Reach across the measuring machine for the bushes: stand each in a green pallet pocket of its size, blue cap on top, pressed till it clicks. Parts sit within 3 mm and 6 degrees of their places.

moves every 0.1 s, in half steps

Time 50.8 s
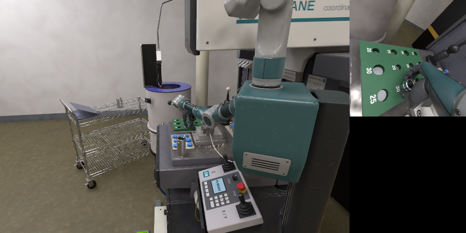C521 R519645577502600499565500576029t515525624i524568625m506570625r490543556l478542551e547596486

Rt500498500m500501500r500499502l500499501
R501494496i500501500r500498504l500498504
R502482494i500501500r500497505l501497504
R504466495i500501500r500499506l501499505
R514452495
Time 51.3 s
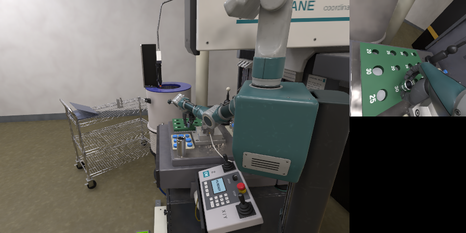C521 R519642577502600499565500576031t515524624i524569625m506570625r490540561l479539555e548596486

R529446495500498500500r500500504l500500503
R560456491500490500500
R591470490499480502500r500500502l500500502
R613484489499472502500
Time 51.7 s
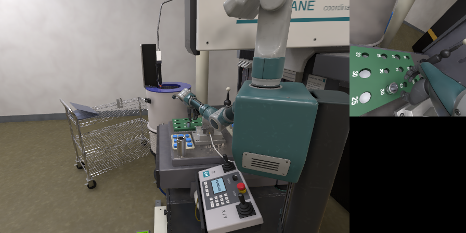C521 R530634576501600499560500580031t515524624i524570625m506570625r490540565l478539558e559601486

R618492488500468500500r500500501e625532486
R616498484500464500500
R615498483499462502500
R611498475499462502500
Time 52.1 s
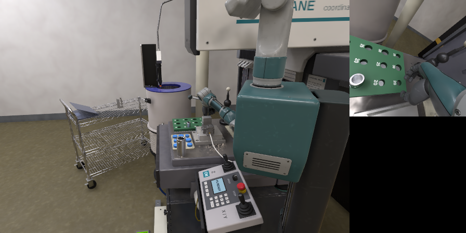C521 R551633574501600499542500591031t515524624i524570625m506570625r490540566l478540559e585608481

R610498464500462500500
R604498449502464501500
R599498435500468503500
R589498422499474502500
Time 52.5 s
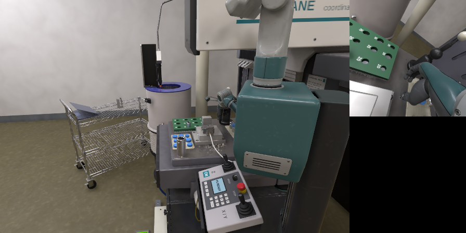C521 R575633565500600500514500599031t515524624i524570625m506570625r490540566l478540559e604613469

R581498413500480500500
R571498406
R565500401
R561500400
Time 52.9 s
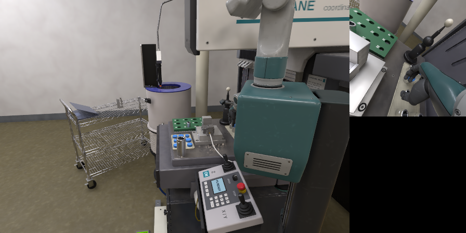C521 R590632547500600501505499600031t515524624i524570625m506570625r490540566l478540559e615619451

R561502400497500500500
R562502401e537506404
R562502401
R562500401
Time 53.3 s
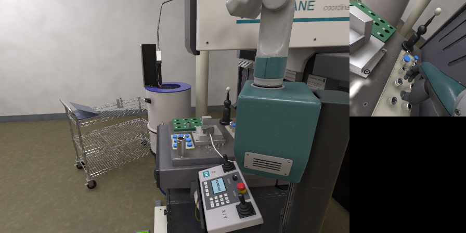C521 R601633529500600501505499600031t515524624i524570625m506570625r490540566l478540559e622620430

R558502403
R551504415
R543506429
R528510451
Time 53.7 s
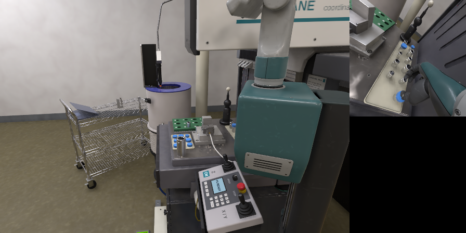C521 R614633510500600500505500600031t515524624i524570625m506570625r490540566l478540559e625619411

R516512470
R505510487
R501506496
hold
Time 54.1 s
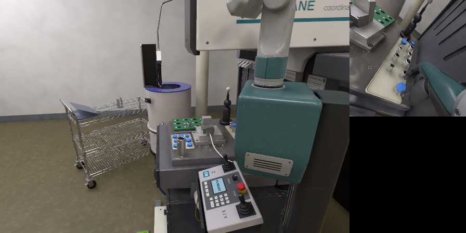C521 R617635506500600500505500600031t515524624i524570625m506570625r490540566l478540559e624619406

hold
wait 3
R494500501
hold
R494500501
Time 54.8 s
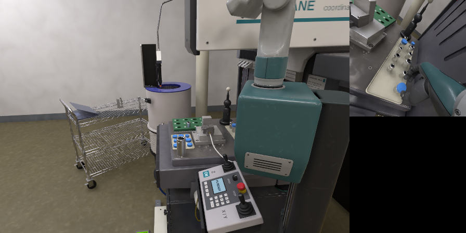C521 R616635506500600500505500600031t515524624i524570625m506570625r490540566l478540559e624619406

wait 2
R498502499t500499500i500502500m500501500
R500512497t500497500i500503500m500503500
R500522497
R500532497
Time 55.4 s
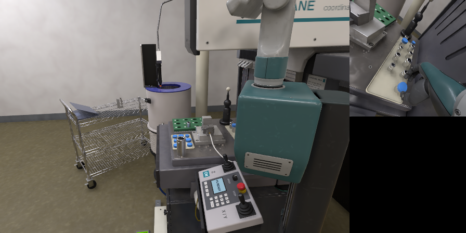C521 R616638506500600500505500600036t515521624i524572625m506572625r490540566l478540559e623619405

R497534498
R497528498
R498518499
R498510499
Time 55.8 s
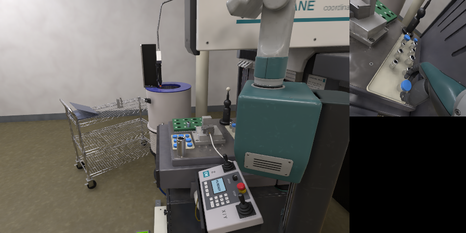C521 R616643506500600500505500600037t515521624i524573625m506573625r490540566l478540559e621621403

hold
hold
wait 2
R498500499t500505500i500496500m500496500
R498502499
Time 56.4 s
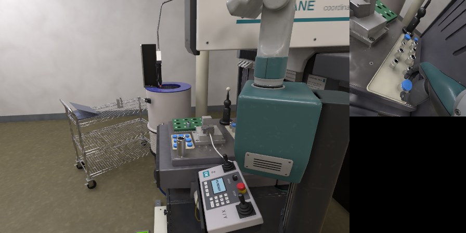C521 R616644506500600500505500600033t515523624i524571625m506571625r490540566l478540559e621621403

Rt500505500i500496500m500496500
R498502499t500504500i500496500m500496500
Rt500499500i500501500m501500500
Rt500506498i499498499m500498499r500500499
Rt501516495i499494498m500494497r500500497l501500498
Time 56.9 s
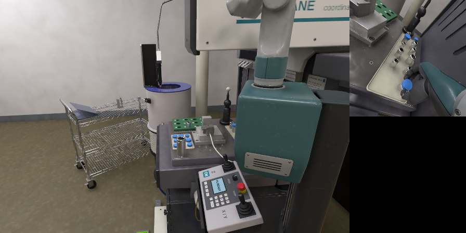C521 R617645505500600500505500600027t515526624i524568625m506568625r490540566l478540559e621621403

Rt502524492i498489497m499489496
Rt502522493r500500497l501500497
R496496499i498488497m500489496r500500497
R496482499l500500498
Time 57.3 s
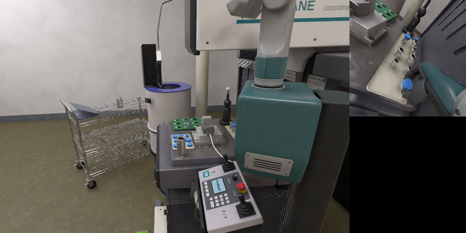C521 R617645505500600500505500600023t515529623i523567625m506567624r490540562l479540556e621621403

R497464500r500500497l500500498
R498438499i499489497l500500498
R495418503
R482420519500496500500r500501497l500501498
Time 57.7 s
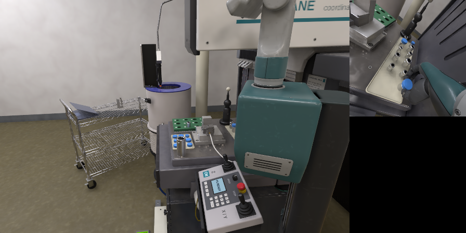C521 R616634506500600500505500600023t515529623i524567625m506567624r490540559l479540554e625618406

R471436541500494500500
R455460567500488500500
R442476584500484500500m499490497r499501499l500501498
R434490593498478499500
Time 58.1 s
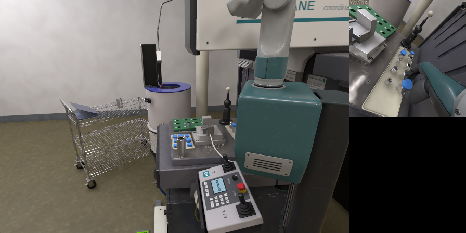C521 R609625518499600500498500600023t515529623i524567625m506567624r490541557l478541552e629616424

R433496595501476498500
R433498595501474498500t502520494i498490498r500502499
R433498595502474501500
R435498596502476501500t502519494m500491496
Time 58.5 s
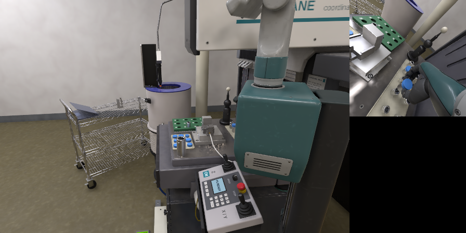C521 R596624538500600499480501598023t515529624i523567625m506567625r490543556l478541551e627612445

R435498596502478501500t501517495i499490497m500492497
R432498597503482500500t501515495i499491497
R432498594503486500500t501514496i499492498m500493498
R428498591i499493498
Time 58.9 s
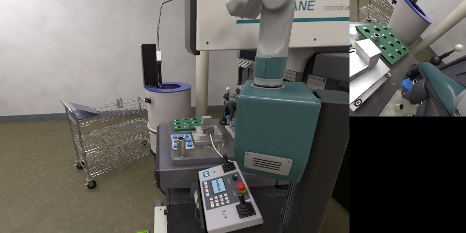C521 R582624558500600499467501595023t515528624i524566625m506567625r490543556l478541551e621606464

R424498588t502515496
R417500583502500501500i499492498
R412500576
R407498570
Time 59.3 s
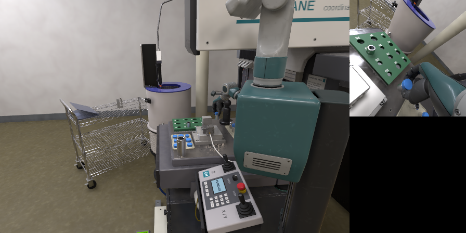C521 R569624573500600499466501594023t515528624i524567625m506567625r490543556l478541551e610597481

R405498563
R406498556t501514496i499493498
R406500551
R412506548e407464541
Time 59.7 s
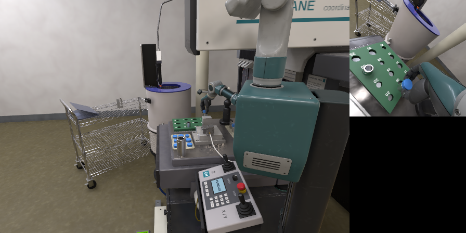C521 R547625588500600499466501594023t515528624i524567625m506567625r490543556l478541551e594588493

R418514543
R438526530
R459540514
R483546502
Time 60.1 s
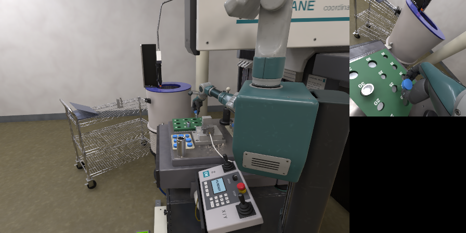C521 R535630595500600499466501594023t515528624i524567625m506567625r490543556l478541551e578584497

R494540495
R499524494
R499512494
R499502494
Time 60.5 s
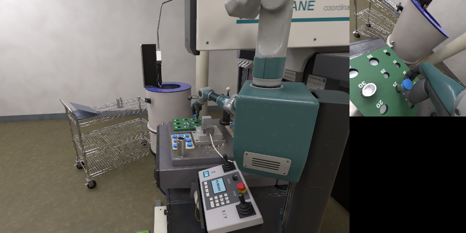C521 R534636596500600499466500594023t515528624i524567625m506567625r490543556l478541551e576586496

hold
hold
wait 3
R503496492t501515496i499492498m501493497
R505494491
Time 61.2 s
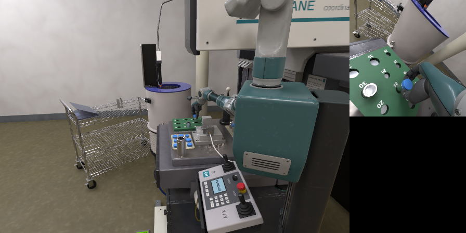C521 R534636595500600500466500594023t515528624i524567625m506567625r490543556l478541551e576586496

R506494492
hold
R502496494
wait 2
R503500492503500500500
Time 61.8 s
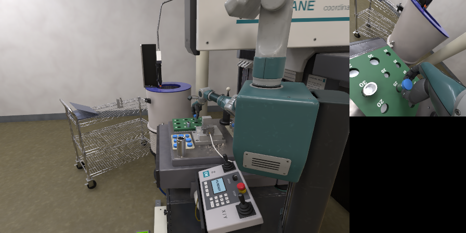C521 R534636595500600500466500594023t515528624i524566625m507567625r490543556l478541551e577587496

R506502489504500501500
hold
hold
hold
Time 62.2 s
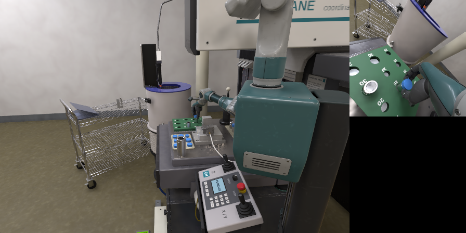C521 R535637594499600501466498594023t515528624i524566625m507567625r490543556l478541551e579588495

hold
R502498494502500501500
hold
hold
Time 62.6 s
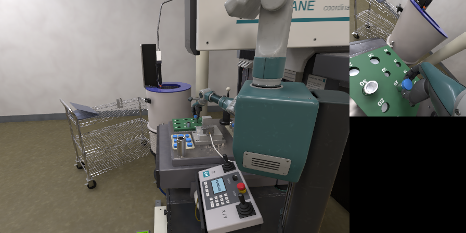C521 R535637594499600502466498594023t515528624i524566625m507567625r490543556l478541551e580588495

R501496496
hold
hold
hold
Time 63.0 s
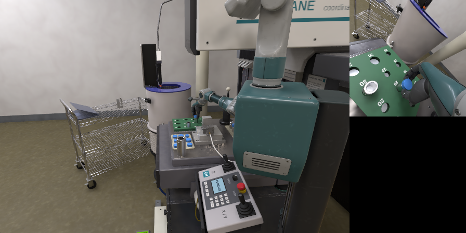C521 R535637594499600502466498594023t515528624i524566625m507567625r490543556l478541551e580588495

R502502497t502515496
R502508497
R501514496
R499516494
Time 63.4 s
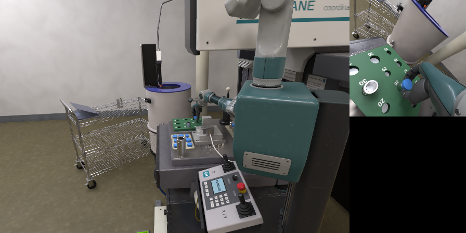C521 R535639595499600502466498594023t515528624i524566625m507567625r490543556l478541551e579589495

R501516496
R501516496
R502508494
hold
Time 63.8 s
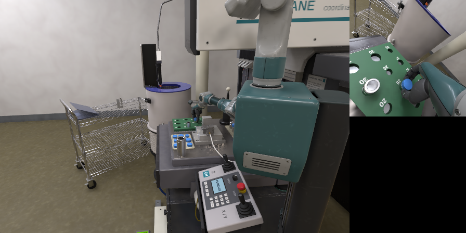C521 R535643595499600502466498594023t515528624i524566625m507567625r490543556l478541551e577589495

R502498494
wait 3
Rt502511497i499494498m499495498
Rt501504499i500498499m500498499
Rt500499500i500501500m500501500
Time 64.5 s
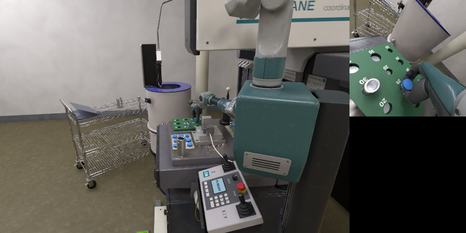C521 R535643595499600502466498594025t515527624i524567625m506567625r490543556l478541551e577590495

Rt500499500i500501500
Rt500498500i500502500m500502500
Rt500498500i500502500m500502500
R501496496i500502500
R501482496i500501500
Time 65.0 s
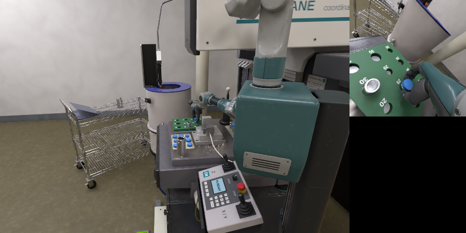C521 R535643595499600502466498594030t515525624i524569625m507570625r490543556l478541551e577590495

R505466494t500499500r500499501l500500501
R521456486t500499500r500498503l500499504
R538456474i500501500r500497505l501497504
R561464461t500499500r500499506l501498505e573514481
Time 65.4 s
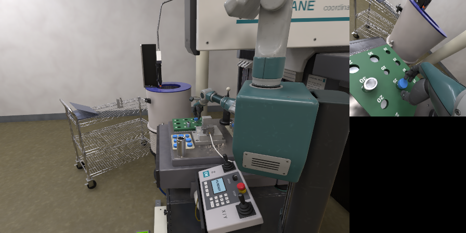C521 R538636593499600502466497594031t514524624i524570625m507570625r490541559l478540554e585589494

R578476449r500499504l500500503e579530468
R594490442r500500504l500500503e583536456
R599496438r500500502
R596498433m500501501r500500502l501500502
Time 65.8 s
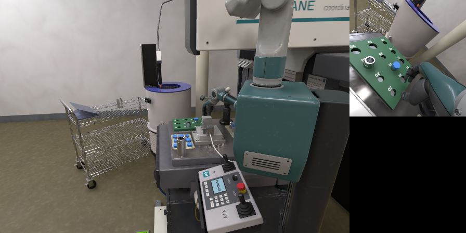C521 R555632583499600503466497594032t514523624i524571625m507570625r490540564l478539558e603595485

R592500428r500500502
R587500421497502500500
R582500415497504500500l500500501
R572500412498516499500
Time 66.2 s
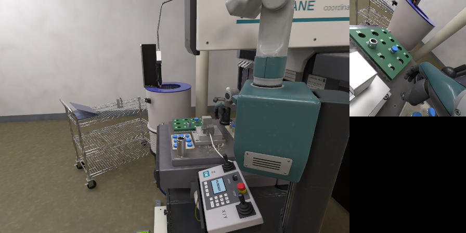C521 R573632568498600502468497595032t514523624i524571625m507571626r490540566l479539559e617603470

R563502410498528499500
R551502415497536500500
R540502422497538500500
R534502430498540499500
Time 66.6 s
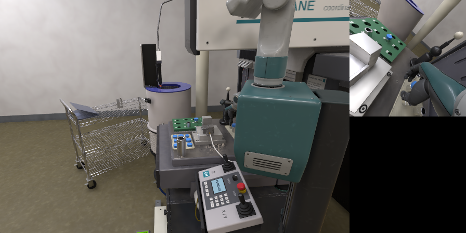C521 R584632551499600502489498599032t514523624i524571625m507571626r490540566l479539560e623610455

R533502432497540498500
R533502432497540500500
R531502431497540500500
R531504428497540500500
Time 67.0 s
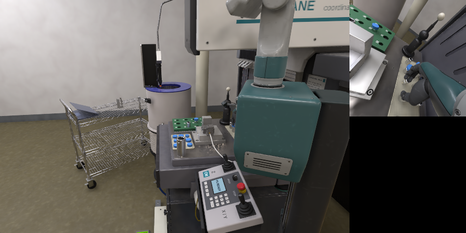C521 R591632537499600502517499599032t514523624i524571625m507571626r490540566l479539560e624615443

R534504425498538499500
R536508424497534500500e504516442
R533512429497528500500
R524518447497518500500
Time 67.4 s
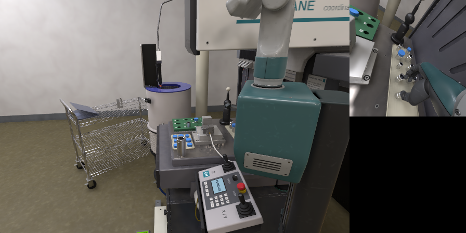C521 R599633523500600501540499592032t514523624i524571625m507571626r490540566l479539560e624619431

R513522467498508499500
R505520487
hold
R498504499
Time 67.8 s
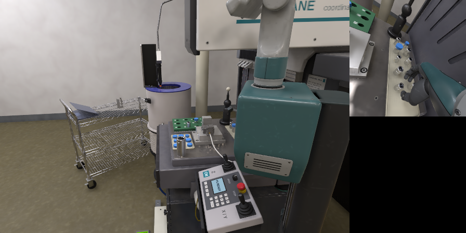C521 R601637519500600500543500590032t514523624i524571625m507571626r490540566l479539560e624620426

hold
hold
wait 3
R496500502
R493500502
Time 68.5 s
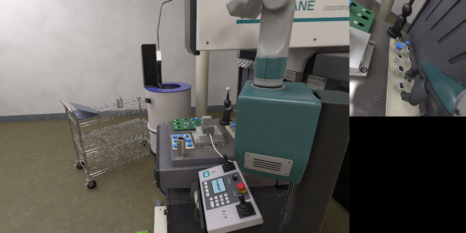C521 R601637519500600500543500590032t514523624i524571625m507571626r490540566l479539560e624620426

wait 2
R498500499
hold
Rm500497500
R498510499t501501500m500498499
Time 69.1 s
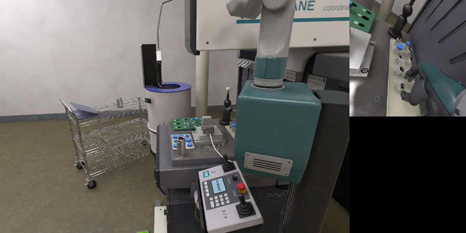C521 R600637519500600500543500590032t514523624i524571625m507571626r490540566l479539560e623620427

R500524500t501508499i499497500m500495499r500500499l500500499
R500536500t500502501m500499500r500499500l501500500
R497542500t501505499m500496499r500500499
R497536498t500498501i500501501m500501501r500500501
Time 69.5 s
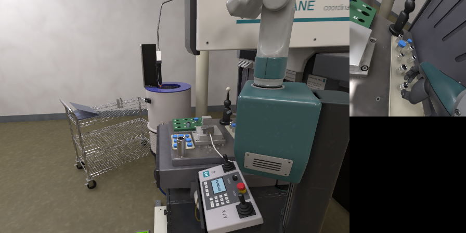C521 R600642519500600500543500590025t515527624i523568625m507567625r490540566l479539559e622621424

R498524499i501500500m500501500
R498512499
R498506499i500499500
hold
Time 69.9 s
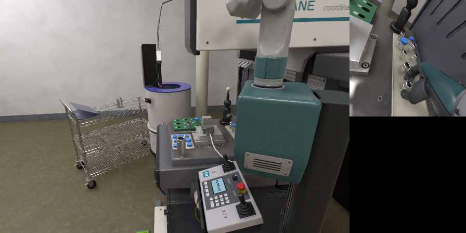C521 R600647519500600500543500590027t515526625i524568625m507568625r490540566l479539560e621622423

hold
hold
R497500498t500505500i500495500m500496500
R498502496t500506500m500495500
Rt500506500i500494500
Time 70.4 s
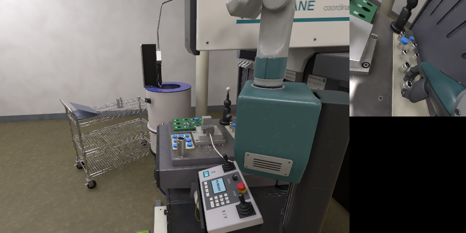C521 R600648519500600500543500590018t515530625i524564626m507564625r490540566l479539560e621622422

Rt500504500i500495500m500495500
R498500499t500502499i500498500m500499500r500500499
Rt501508497i499497498m499497498r500500498l500500498
Rt501514495i499495497m499495497r500500497
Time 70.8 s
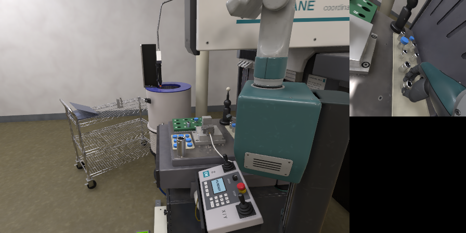C521 R600648519500600500543500590014t515533624i523562625m506563625r490540565l479539559e621622422

R497496498i499494498r500500497l500500497
R498484499i499493498r500500497
R498468499t501512496m500494498r500500497l501500498
R498444499r500500497l501501498e515488527
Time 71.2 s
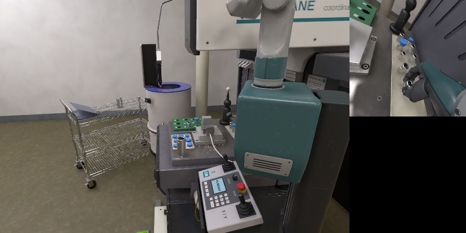C521 R600644519500600500543500590012t515534623i524561625m506562624r490540562l479539556e622622423

R496424502i499493498r500500497l500501498e516484541
R489422517500498500500e511482557
R480436535500494500500r500501497l500500498
R466458563500486500500
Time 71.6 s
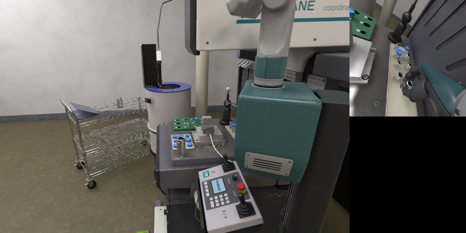C521 R598631522500600500541500591012t515534623i524561625m506562625r490540559l479540554e624619433

R456474582498480499500l500501498
R449486595500474500500
R448494596500468500500r499501499l500501499
R448498596500464500500
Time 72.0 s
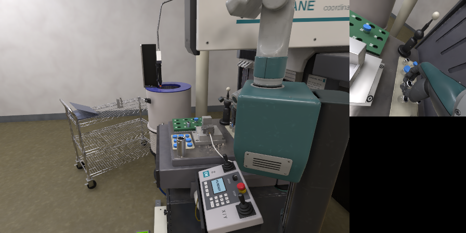C521 R589628541500600499525501597012t515534623i524561625m506562625r490541557l478541552e621614451

R449498595503464500500e484464579
R447498593502464501500r500501499l500500499e481460576
R446498592502462501500e476458576
R438498589502462501500
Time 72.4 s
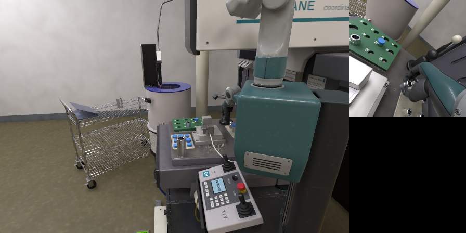C521 R577628563500600499496501600012t515534623i524561625m506562625r490542556l478542551e617606467

R430500583502464501500
R419500571502466501500
R412502558503470500500
R412508541504476501500
